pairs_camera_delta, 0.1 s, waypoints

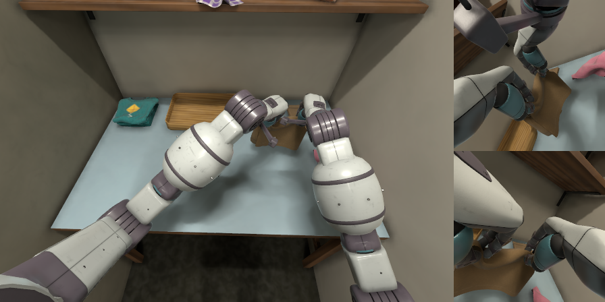R 268 -117 746, 1 24 97, 34 -91 22, 2, tips 22 49 152, 30 72 154, 6 71 154. L 153 -104 734, 4 26 96, -70 69 -16, 1, tips 23 -51 151, 30 -72 154, 6 -72 154. Base. Camera 1529, 0 -63 -78

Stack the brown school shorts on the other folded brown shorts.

R: position x=+0 y=+0 z=+0 rotation rx=-0.7 ry=+0.1 rz=+0.1 grip=-2 thumb thumb_x=+1 thumb_y=+17 thumb_z=-6 index index_x=-1 index_y=-14 index_z=-5 middle middle_x=+0 middle_y=-6 middle_z=-2 | L: position x=+0 y=+0 z=+0 rotation rx=-0.5 ry=-0.2 rz=-0.1 grip=-1 thumb thumb_x=+1 thumb_y=-16 thumb_z=-6 index index_x=-1 index_y=+14 index_z=-5 middle middle_x=+1 middle_y=+6 middle_z=-3 | base forward=+0 left=+0 turn_left=+0.0
